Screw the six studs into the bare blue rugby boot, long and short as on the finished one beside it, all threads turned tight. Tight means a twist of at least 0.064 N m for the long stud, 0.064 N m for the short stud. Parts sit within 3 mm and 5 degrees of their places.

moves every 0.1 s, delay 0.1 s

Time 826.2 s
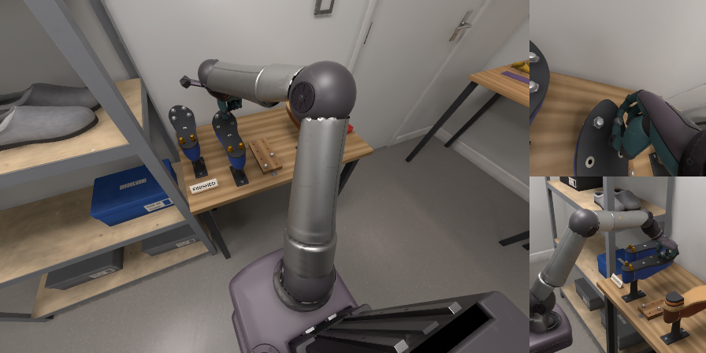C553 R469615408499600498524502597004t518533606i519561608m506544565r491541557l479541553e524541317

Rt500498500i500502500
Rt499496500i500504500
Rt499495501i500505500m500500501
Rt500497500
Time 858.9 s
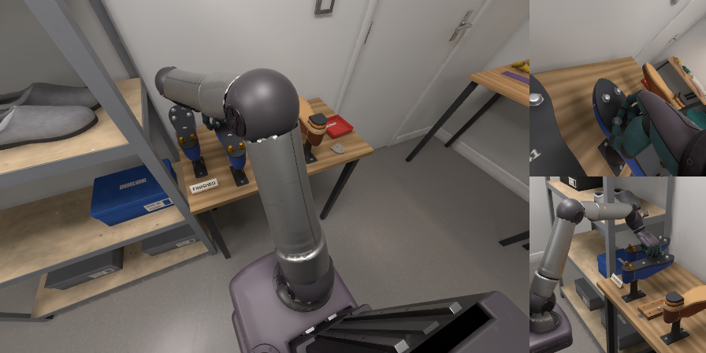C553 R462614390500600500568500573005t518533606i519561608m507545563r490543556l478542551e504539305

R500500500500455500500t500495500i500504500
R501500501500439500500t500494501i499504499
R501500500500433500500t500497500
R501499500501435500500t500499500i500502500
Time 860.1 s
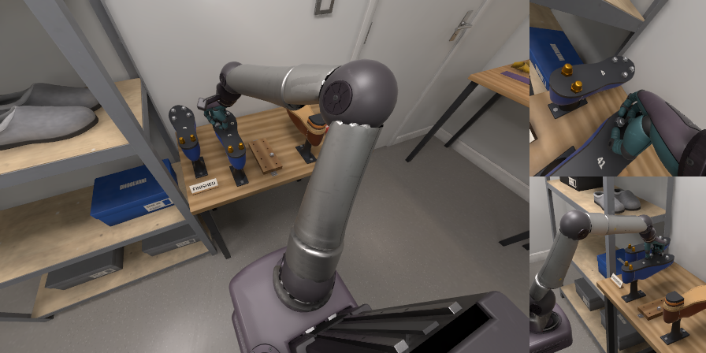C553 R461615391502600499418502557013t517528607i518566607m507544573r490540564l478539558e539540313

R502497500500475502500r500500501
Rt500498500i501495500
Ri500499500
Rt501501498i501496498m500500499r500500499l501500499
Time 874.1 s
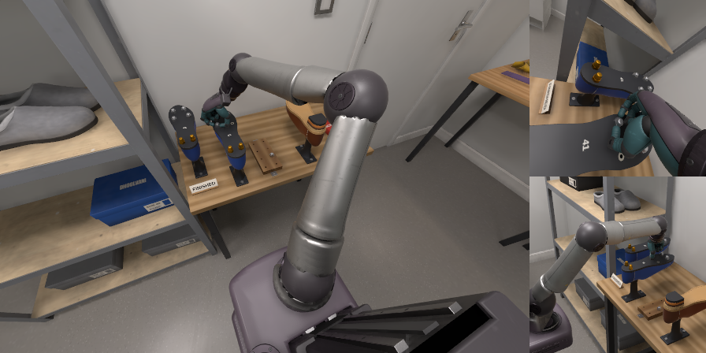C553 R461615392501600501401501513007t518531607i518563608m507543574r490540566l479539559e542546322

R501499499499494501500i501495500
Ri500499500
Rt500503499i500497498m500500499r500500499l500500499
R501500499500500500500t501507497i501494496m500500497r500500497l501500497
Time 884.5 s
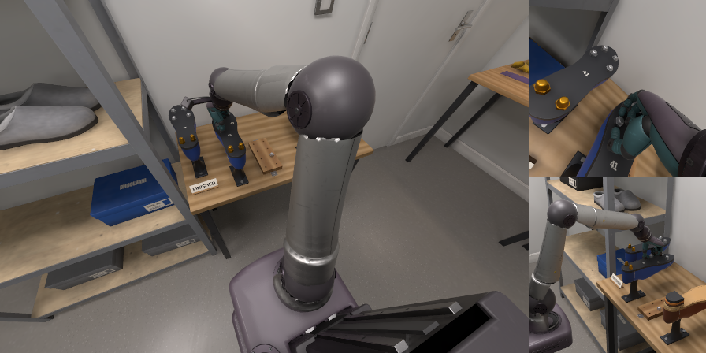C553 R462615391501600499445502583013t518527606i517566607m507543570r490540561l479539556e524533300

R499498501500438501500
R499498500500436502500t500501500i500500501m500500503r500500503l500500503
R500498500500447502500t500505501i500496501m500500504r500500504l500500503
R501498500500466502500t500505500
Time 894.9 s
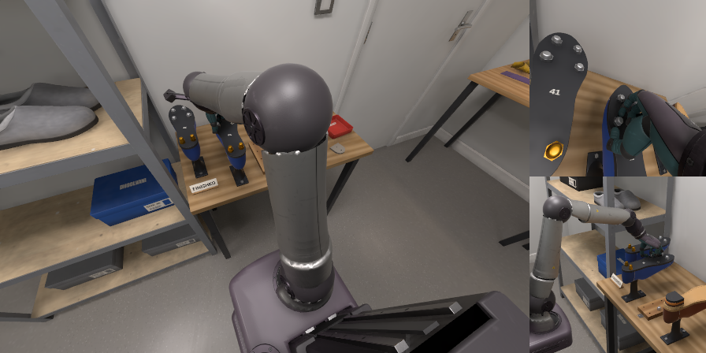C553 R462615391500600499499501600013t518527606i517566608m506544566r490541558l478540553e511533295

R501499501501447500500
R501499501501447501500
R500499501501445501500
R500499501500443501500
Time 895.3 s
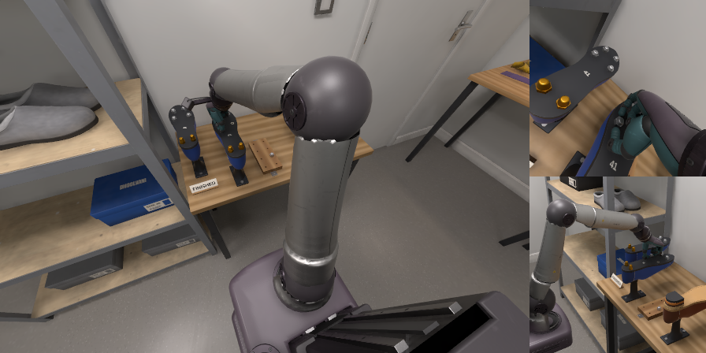C553 R462615391501600499449501586013t518527606i517567607m506544566r490541558l478540553e522533299

R499499501500438501500i499501502e545528554
R499499500500434502500t500503500i500498501m500500508r500499507l501499506
R500499500500445502500t500505501i501496501r500499508l501499507
R502499499499463502500t500504500i501495500
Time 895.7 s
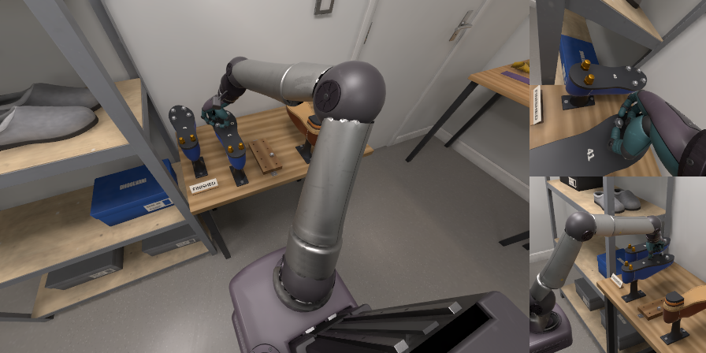C553 R461615392502600501404501529011t518528606i517565608m507543570r490540562l478539556e535540314

R502499499499481501500t500498500i501495500
Ri500495500
Ri500495500
R501499499500499500500t500502499i500498498r500500499l500500499
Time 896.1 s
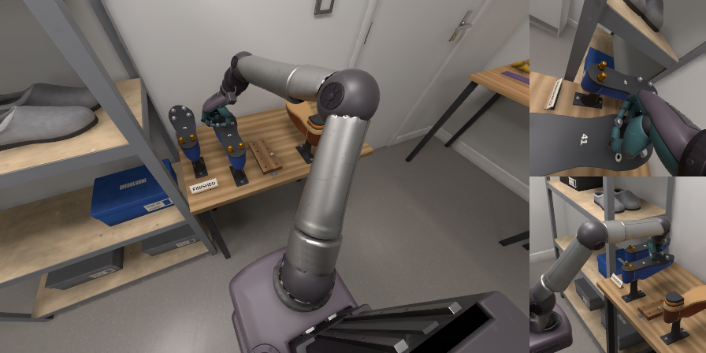C553 R461615392500600500400500505009t518528606i518560608m506543574r490540566l479539560e539547323

R501500499t500507498i501495497m500500497r500500497l500500498
Rt501510496i502492494l501500497
R501500499500501500500i502492495m500500497r500500497
R501499499500517500500t501508497i502490495m500500497r500500497l501501497
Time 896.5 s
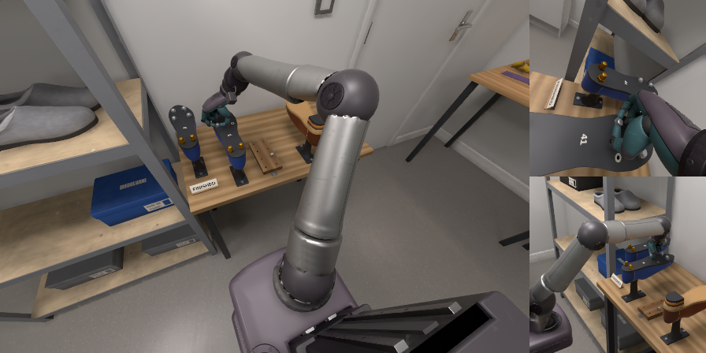C553 R461615392500600500400500505005t518532605i518560608m507544571r490540564l479539558e539547323

R502499499500537500500m500500497r500500497
R502500498500554500500m500500497r500500497l500500498
R502501498500561500500m500500497r500500497l500500498
R502501498501561501500
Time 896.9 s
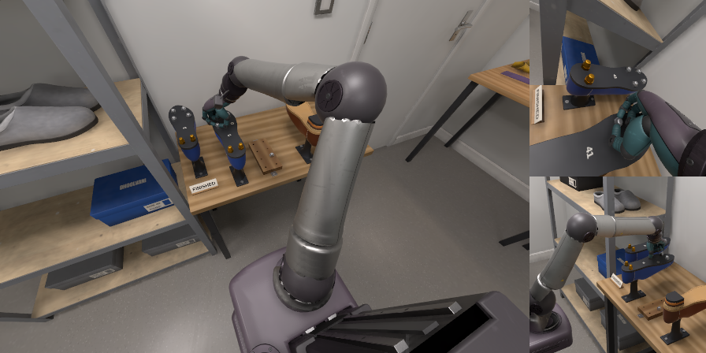C553 R461615392501600499410501543005t518533606i519560608m507544568r490540560l479539555e536541315

R502500497501558501500m500500497r500501497l500501498
R502500497501555501500
R502500497501554501500
R502500497501553501500m500501498r499501499l500501499
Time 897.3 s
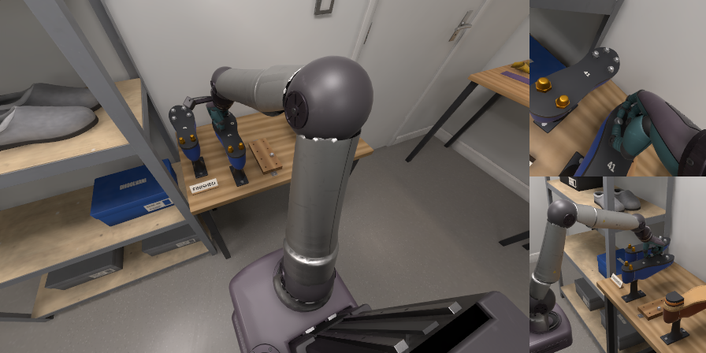C553 R462615392501600499447501585005t518533606i519561608m507544565r490541558l479540553e523533300

R502500497501555500500
R501500497501560500500
R501500497501565499500r500501499l500501499
R501499497502568499500
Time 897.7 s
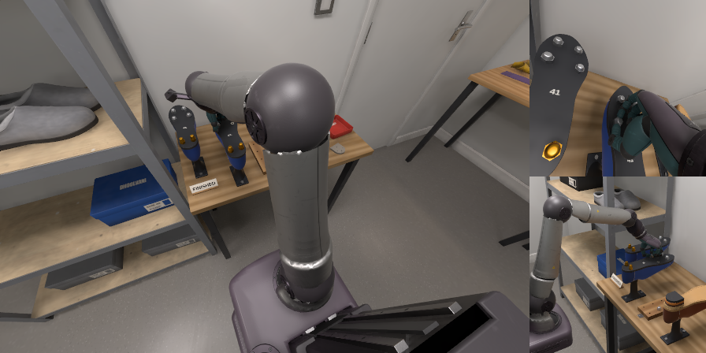C553 R462615391499600498513502599005t519533606i519561608m507545563r490542557l478541552e512533295

R500499497502557498500t500503499i501495498e460519520
R500499497501537498500t499500500i500499500r500499501l500499501
R501500498501508499500t500498501i500502500
R501500499500478500500t500495501i499504500
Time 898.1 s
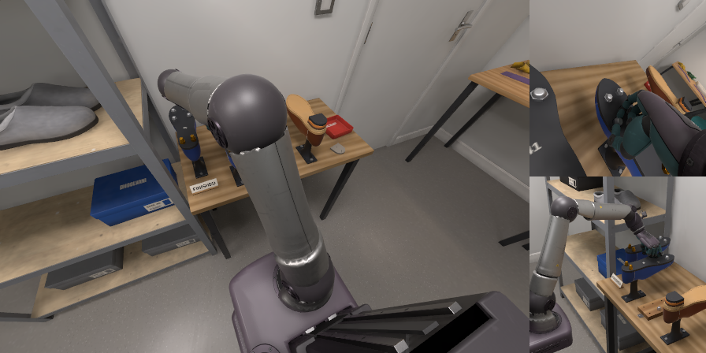C553 R462615391500600500563500578005t519533606i519561608m507545563r490542556l478542551e499538300

R502500500500456500500t500494501i499505499
R502500500500443500500t500497500
R501499500500440500500t500499499i500503500
R501499500501441500500
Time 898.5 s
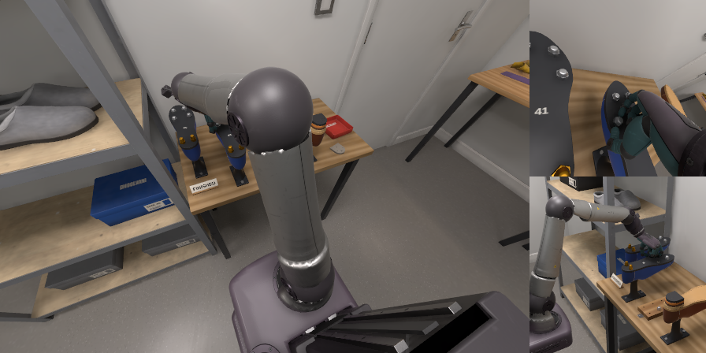C553 R462615391500600499525501597013t519527607i518566607m507545563r490541557l478541552e506535297

R500499501501444500500
R501499501501446501500i500501501
R501499502501448501500
R501499501501447501500
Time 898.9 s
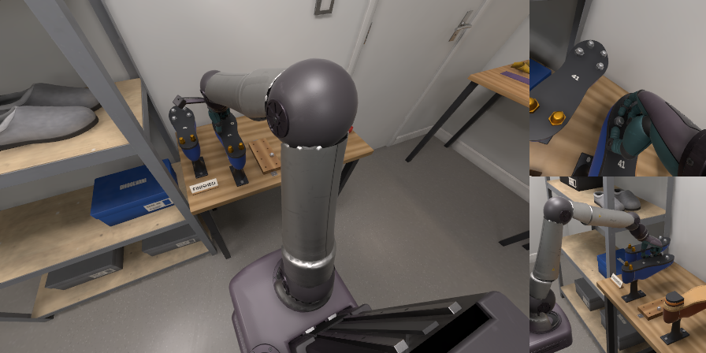C553 R462615391501600499470502595013t519528606i518566607m507545563r490541557l478541552e518532296

R500499501501445501500e543514537
R500499501500442501500i500501502
R499499500500439501500
R500499500500446502500t499505501i500496501m500499511r500499509l501498508
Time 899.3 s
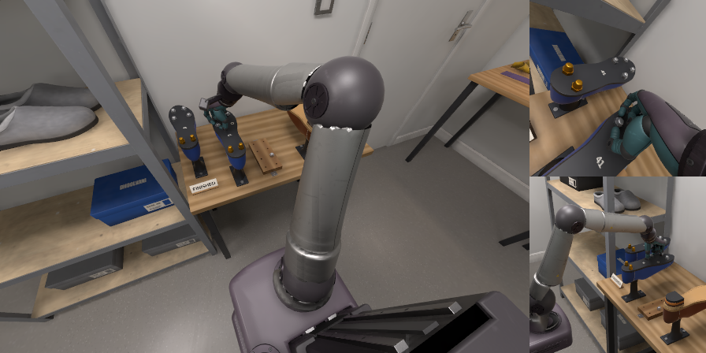C553 R461615392502600500417501555013t519528606i518566608m507545563r490541557l478541552e530536307

R500499499500463502500i500495500
Ri500495500l501499506
Rt499497500i500495500
Ri500495500
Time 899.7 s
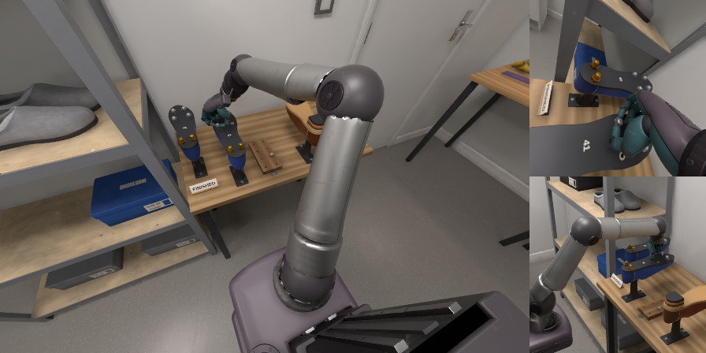C553 R461615392500600501402500520007t518531607i518562608m507543573r490540566l478539559e538543318

Rt500499499i500499499
R501500499500506500500t501505498i501496497m500500499r500500498l500500499
R502500499500521500500t501509496i502493495m500500497r500500497l501500497
R502500499500535500500t501509497i502492496
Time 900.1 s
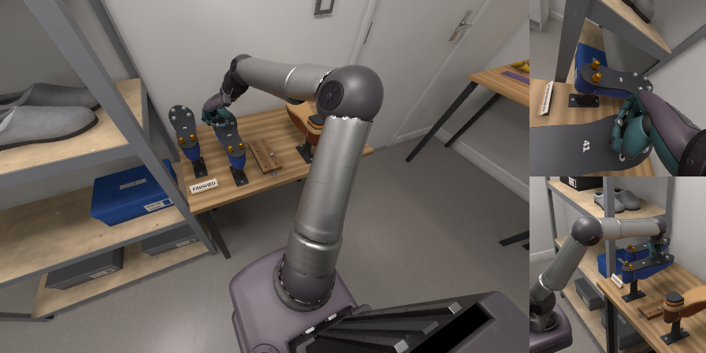C553 R461615392500600500402500521006t518531606i518560608m507544573r490540565l479539559e538543319

R502500498500545500500t501508497i502490496m500500497r500500497
R502500498500549500500m500500497r500500497l501500497
R502500498500550500500i501490495m500500497
R502500498501551500500m500500497r500500497
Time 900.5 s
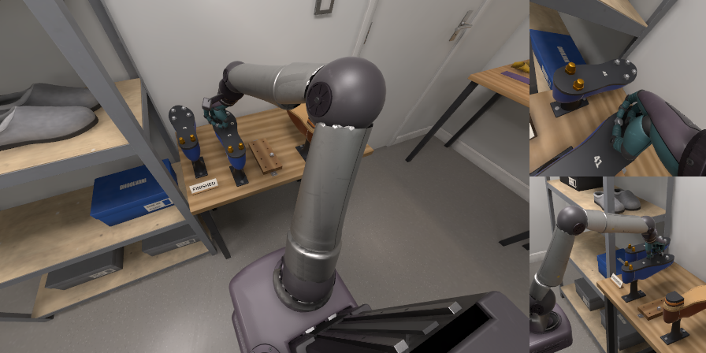C553 R461615392501600500419501558005t517532606i519560608m507544570r490540562l479539556e531536308

R503500498501551501500m500500497r500501497l500500498
R503500498501544501500
R503500499501530501500m500500497r500501498l500501498
Rt503504498i500494497m500500499l500500499
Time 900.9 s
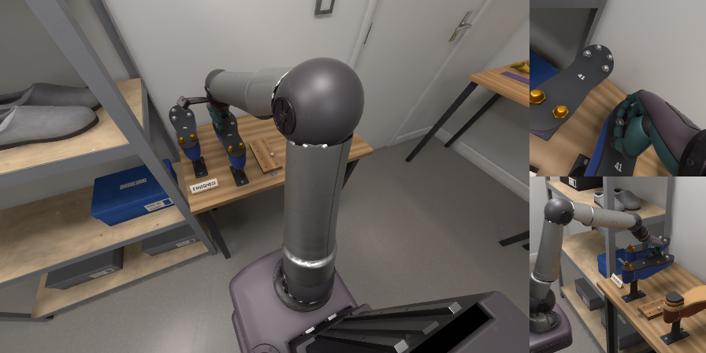C553 R461615391500600500464500593005t515532606i519561608m507544566r490541558l479539553e520532297

Rt499501500i500499500m500500501r500499501l500500501
R505499500t499498500i500502500
Rt499496501i500504500
Rt499495500i500505500
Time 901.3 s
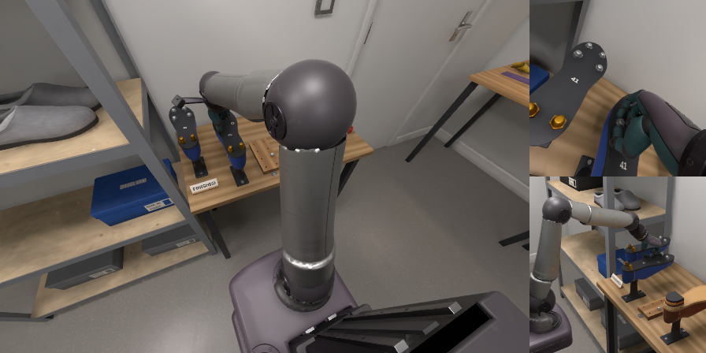C553 R461615391500600500472500596007t515531606i519563608m507544566r490540559l479539554e517532295

Ri500503500
Rt500499499m500500502r500500501l501500501
Rt502500500i499501500m500500504r500500502l501500503
Rt503500500i499500499m500500506l500500504
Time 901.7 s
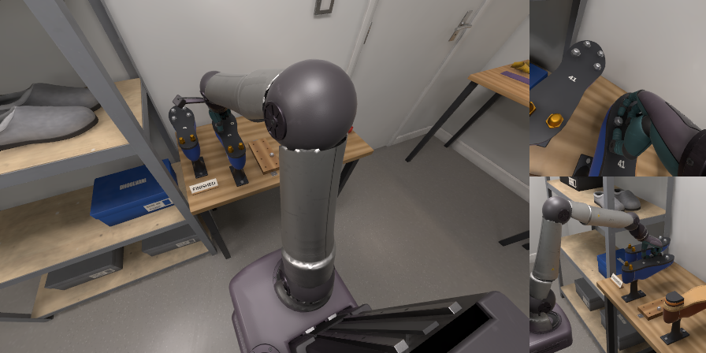C553 R462615391500600500473500596013t514527606i519566608m507544567r490540560l479539554e517532295

R501496499t502498500i498502499r500500502
R501488499t501498500m500500504r500500502
R504478499t501499500r500500502l500500502
R510469500r500500502
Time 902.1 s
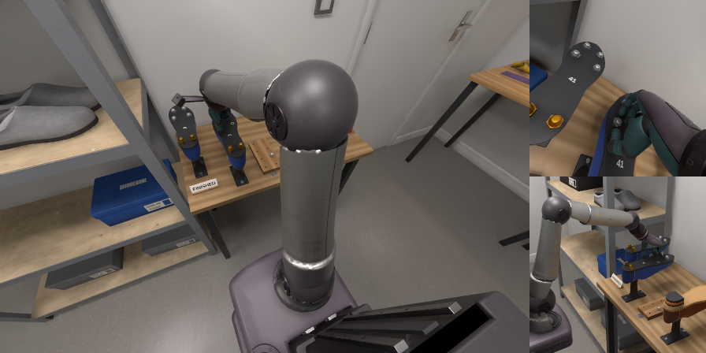C553 R462613391500600500473500596015t516526606i517568608m507544573r491540562l478539558e517532295

R523469499500499500500r500500502
R542475499500495500500
R558484499500492500500r500500502
R568492498500490500500
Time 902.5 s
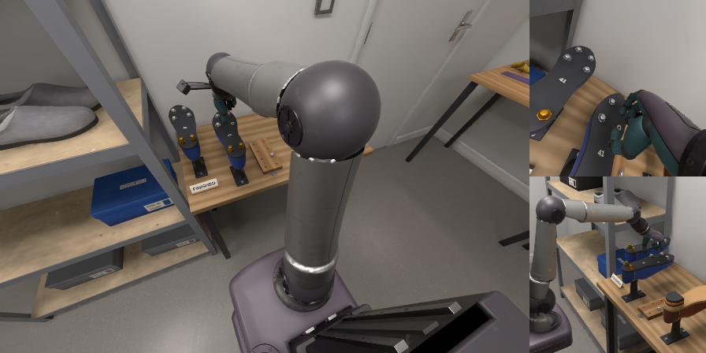C553 R468605391500600500471500596015t517526606i517568608m507544574r491540564l478539559e521531291

R572496498500489500500
R573498498500489500500
R572502499500488500500
R570509499500488500500
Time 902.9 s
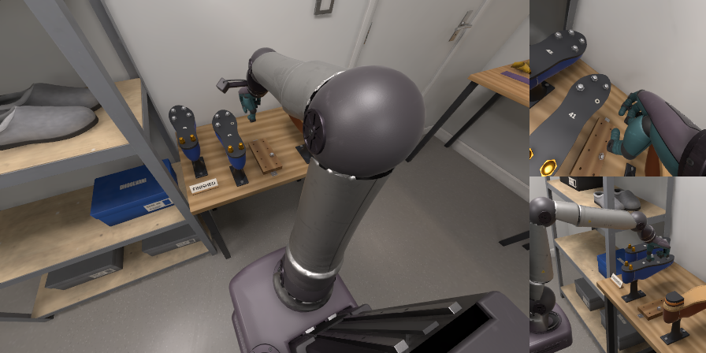C553 R490603391500600500461500592015t517526606i517568608m507544574r491540566l478539559e527529285

R560522499500488500500
R542540499500488499500
R524557499500488499500
R511567499501488500500
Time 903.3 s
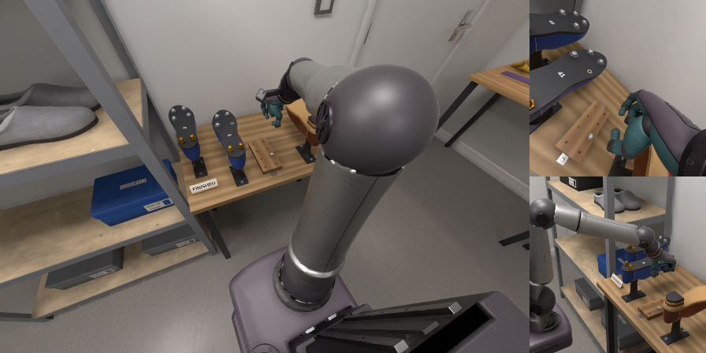C553 R510611391500600500448500585015t517526606i517568608m507544574r491540566l478539559e530529286

R505568499501489500500
R502565499501489500500e521513537
R501557498500489500500e523514536
R500547498500489500500e522515532
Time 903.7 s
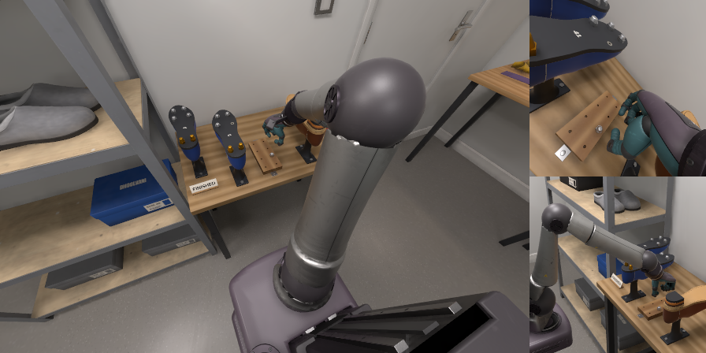C553 R512630391500600500439500579015t517526606i517568608m507544574r491540566l478539559e535532296

R500534499500490500500
R500520499
hold
hold
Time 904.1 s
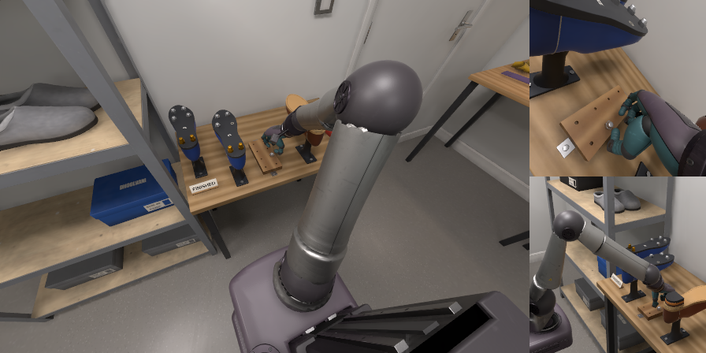C553 R512644391500600500430500571015t517526606i517568608m507544574r491540566l478539559e541536305

hold
hold
R500507500
R500515500500501500500
R500519500
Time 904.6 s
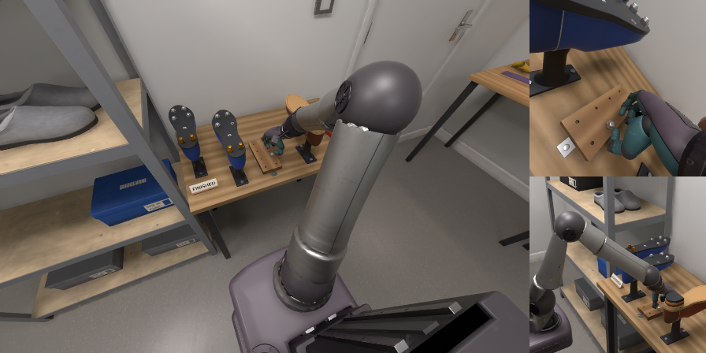C553 R512645391500600500430500571015t517526606i517568608m507544574r491540566l478539559e541537306

R500518500500502500500
R500515499
R500512499
R500509499
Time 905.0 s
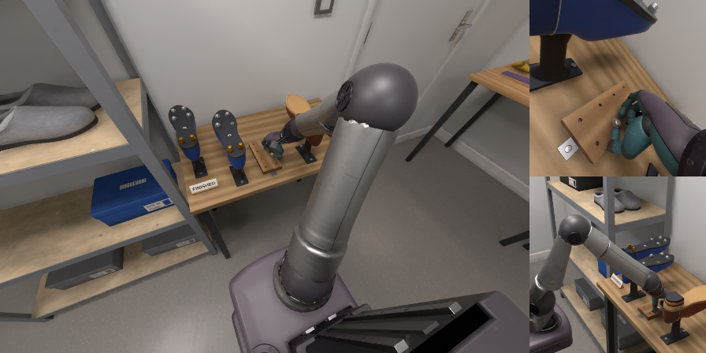C553 R512650391500600500431500572015t517526606i517568608m507544574r491540566l478539559e543539310

R500506499t500505500i500495500
hold
hold
Ri500496501
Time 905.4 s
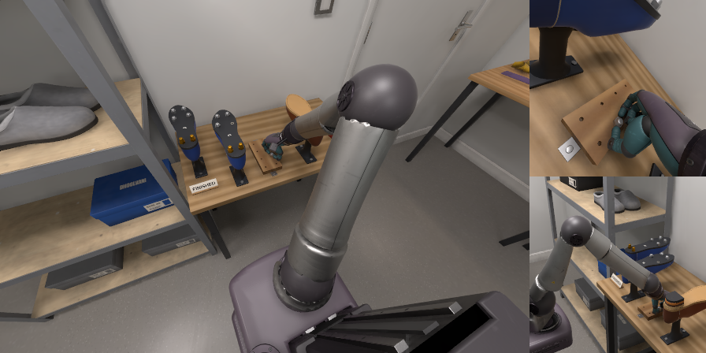C553 R512653391500600500431500572010t517530606i518565607m507544574r491540566l478539559e544540311

Ri500496501
Rt500501500i500496501
Rt500503500i500495500
Rt500499500i500499500
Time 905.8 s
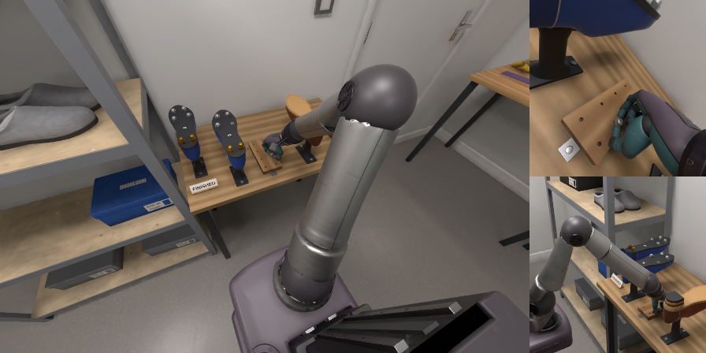C553 R512653391500600500431500572007t517531606i518561608m507544574r491540566l478539559e544540311

Rt501502499i501498499m500500499r500501499
R501502499t501505497i501495497m500500497r500500497l501500497
Rt501507497i501493497
R501500499m500500497r500500497
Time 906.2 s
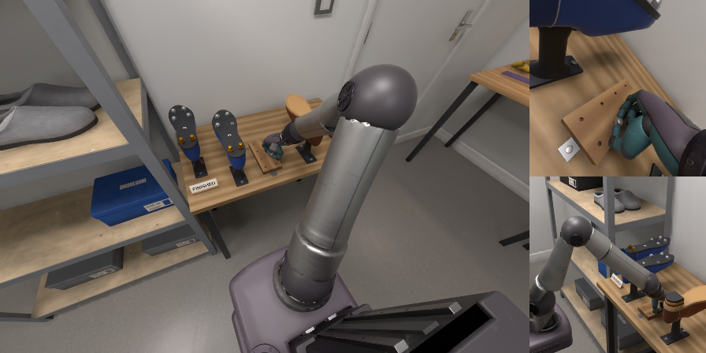C553 R512653391500600500431500572005t518532606i518561607m507544572r491540564l479539558e544540311

R501497499t500507498i501493498m500500497r500500497l500500498
R501492499m500500497l500500498
R500486499t500507497i501492497m500500497r500500497l500500498
R500480499t501508497m500500497r499500497l501501498
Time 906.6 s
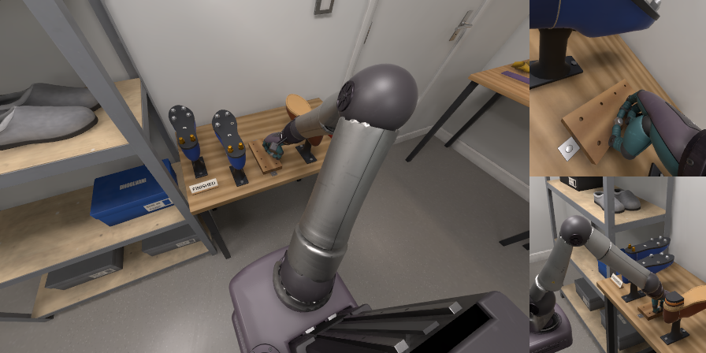C553 R512652391500600500431500572005t518532606i518560608m507544569r491540561l479539555e544540311

R500473499
R501466499i502491496m500500497r500501498l500501498
R500456499500499500500
R500446499
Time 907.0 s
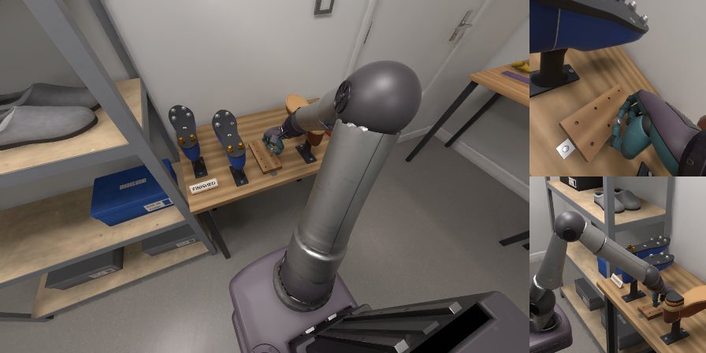C553 R512643391500600500431500572005t518532607i518560608m507544565r490540558l479541553e541537306

R500438499500498500500t500508496m500501498r499501499l500501499
R500433499
R500431499500498500500
R497432499r500501499l500500499
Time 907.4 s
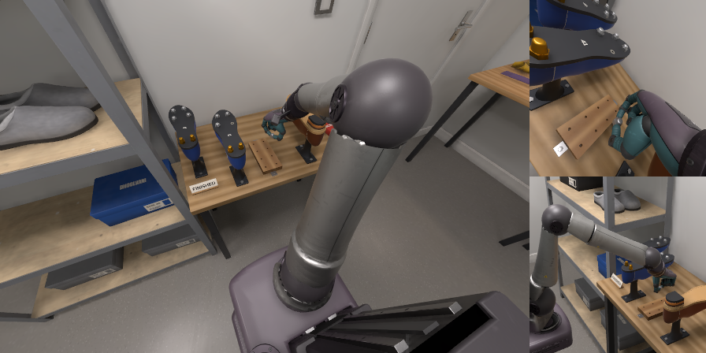C553 R512626391500600500430500571005t518532607i519560608m507545563r490541557l478541552e536532297

R482440501
R466453504500499500500
R450470507500498500500r500502499
R440485509
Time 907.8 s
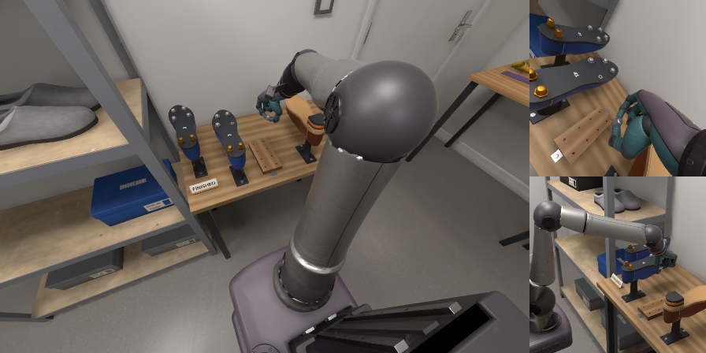C553 R505605392500600500429500570005t518532606i519560608m507545563r490542556l478541551e533530290

R435495509500498500500
R434499509
R442503508
R453507506500498501500
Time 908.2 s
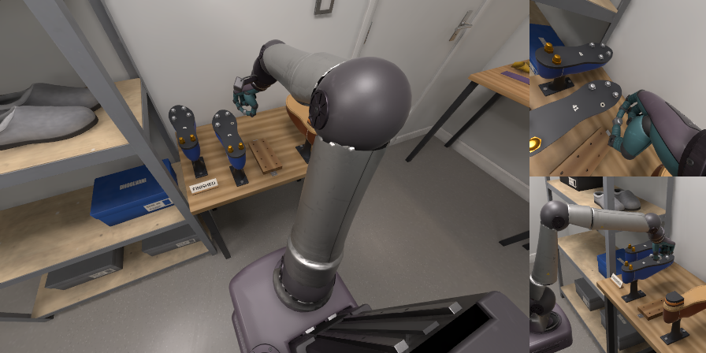C553 R485603395501600500427501569005t518532606i519560608m507545563r490543556l478541551e530531295

R469513504
R482515502
R492513501500499500500
R497507500
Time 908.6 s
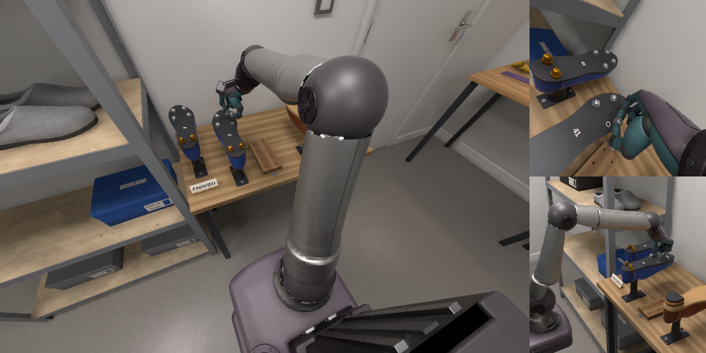C553 R475607397500600500426500568005t518532606i519560608m507545563r490543556l478541551e527533300

hold
hold
hold
R501505499i501491494
R500510500t500509496i501490494
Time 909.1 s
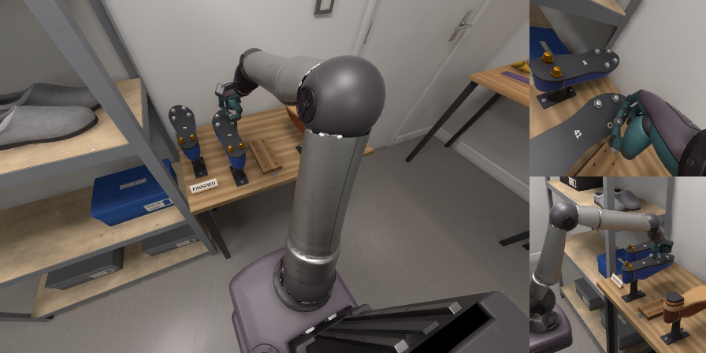C553 R474608397500600500426501567005t518532606i519560608m507545563r490543556l478541551e527534301

R500513500
R500512500
R501509499
R501506499
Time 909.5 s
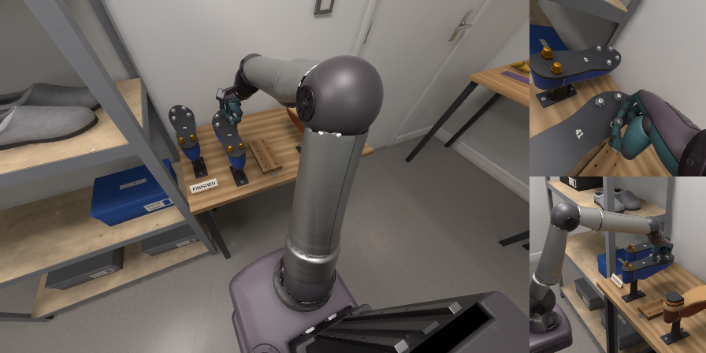C553 R474612397500600499426501567005t518532607i518560608m507545563r490543556l478541551e527534303

R501504499
R501503499
R501502499
R501501499501503500500
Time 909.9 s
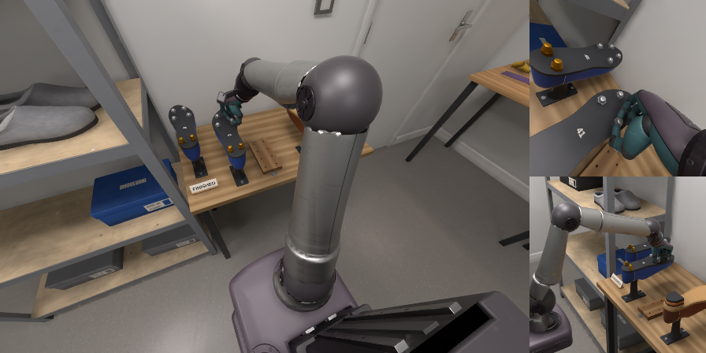C553 R474614397500600500426501567005t518532607i518560608m507545563r490543556l478541551e527534303

R501501499501516500500
R502501499500531500500
R502501498500542500500
R502501498500547500500
